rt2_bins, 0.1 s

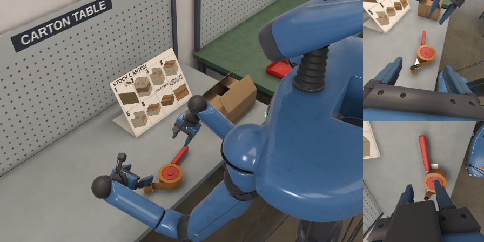R 507 -131 197, 32 6 -95, -95 -2 -32, 50. L 533 125 220, 3 -82 -57, -100 -2 -2, 93. Base. Camera -123 803 1348, 41 -61 -68, -84 -54 -2

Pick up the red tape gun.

0 131 128 119 127 135 128 120 128 128 128 128 128 128 0 128 128 128
